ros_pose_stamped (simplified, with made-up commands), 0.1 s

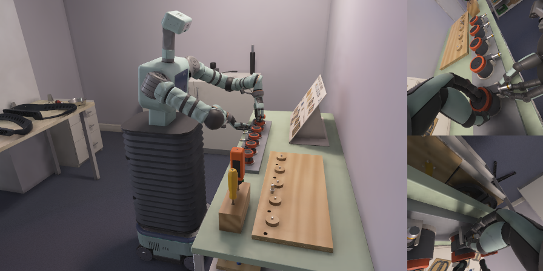R 440 107 46, 100 8 -5, -9 64 -76, 3, tips 12 34 104, 21 46 105, 5 51 106. L 484 141 85, -8 12 -99, -49 86 14, 29, tips 13 -18 104, 20 -58 105, 5 -61 105. Base. Camera 675 -1412 661, -29 87 -40, 96 29 -5
right_pose: {position: {x: 0.4398, y: 0.1066, z: 0.0464}, orientation: {x: -0.330, y: 0.646, z: -0.264, w: 0.635}}
right_gripper: {position: 0.0027}
right_thumb: {thumb_x: 0.0124, thumb_y: 0.0336, thumb_z: 0.1044}
right_index: {index_x: 0.0207, index_y: 0.0463, index_z: 0.1053}
right_middle: {middle_x: 0.0047, middle_y: 0.0514, middle_z: 0.1062}
left_pose: {position: {x: 0.4844, y: 0.1413, z: 0.0855}, orientation: {x: 0.257, y: -0.964, z: -0.069, w: 0.020}}
left_gripper: {position: 0.0290}
left_thumb: {thumb_x: 0.0130, thumb_y: -0.0177, thumb_z: 0.1045}
left_index: {index_x: 0.0197, index_y: -0.0579, index_z: 0.1050}
left_middle: {middle_x: 0.0052, middle_y: -0.0608, middle_z: 0.1048}
base: {forward: 0.0000, left: 0.0000, turn_left: 0.000}

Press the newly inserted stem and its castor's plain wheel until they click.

right_pose: {position: {x: 0.4328, y: 0.1073, z: 0.0454}, orientation: {x: -0.330, y: 0.647, z: -0.265, w: 0.635}}
right_gripper: {position: 0.0000}
right_thumb: {thumb_x: 0.0135, thumb_y: 0.0459, thumb_z: 0.0999}
right_index: {index_x: 0.0190, index_y: 0.0408, index_z: 0.1033}
right_middle: {middle_x: 0.0049, middle_y: 0.0437, middle_z: 0.1028}
left_pose: {position: {x: 0.4838, y: 0.1434, z: 0.0812}, orientation: {x: 0.256, y: -0.963, z: -0.078, w: 0.023}}
left_gripper: {position: 0.0363}
left_thumb: {thumb_x: 0.0130, thumb_y: -0.0176, thumb_z: 0.1045}
left_index: {index_x: 0.0221, index_y: -0.0671, index_z: 0.1068}
left_middle: {middle_x: 0.0060, middle_y: -0.0660, middle_z: 0.1065}
base: {forward: 0.0003, left: 0.0001, turn_left: 0.000}
